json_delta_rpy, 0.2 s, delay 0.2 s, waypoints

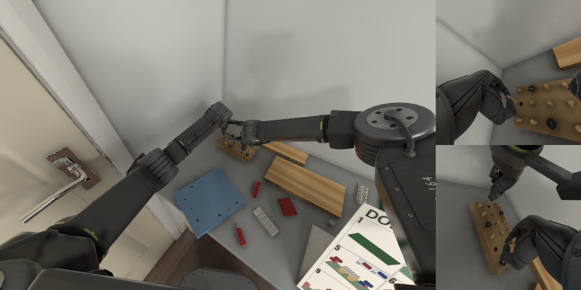R 612 -42 826, 0 0 -100, 100 4 0, 0, tips 14 29 90, 16 46 92, 5 37 57, -8 35 51, -18 34 46. L 699 48 827, 0 0 -100, -100 -4 0, 0, tips 15 -30 90, 16 -46 92, 6 -38 54, -9 -36 48, -18 -35 44. Base. Camera 134 9 1342, 68 8 -73, 12 -99 0

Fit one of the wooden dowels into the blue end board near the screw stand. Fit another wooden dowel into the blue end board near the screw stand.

{"right": {"position": {"x": 0.0, "y": 0.0, "z": 6.0}, "rotation": {"roll": 0.4, "pitch": 0.1, "yaw": 0.5}, "grip": 0.01, "thumb": {"thumb_x": 0.2, "thumb_y": 2.1, "thumb_z": -0.6}, "index": {"index_x": 0.1, "index_y": -3.1, "index_z": -1.8}, "middle": {"middle_x": -0.1, "middle_y": 0.1, "middle_z": -0.6}, "ring": {"ring_x": -0.1, "ring_y": -0.8, "ring_z": -0.4}, "little": {"little_x": 0.5, "little_y": 0.1, "little_z": -0.8}}, "left": {"position": {"x": 0.0, "y": 0.0, "z": 40.0}, "rotation": {"roll": -0.1, "pitch": 0.5, "yaw": -0.5}, "grip": 0.01, "thumb": {"thumb_x": 1.1, "thumb_y": -3.9, "thumb_z": -1.1}, "index": {"index_x": 0.4, "index_y": 3.4, "index_z": -2.0}, "middle": {"middle_x": 0.0, "middle_y": -0.1, "middle_z": -0.2}, "ring": {"ring_x": 0.0, "ring_y": -0.5, "ring_z": 0.0}, "little": {"little_x": 0.7, "little_y": 0.9, "little_z": -0.5}}, "base": {"forward": 0.0, "left": -0.1, "turn_left": 0.0}}
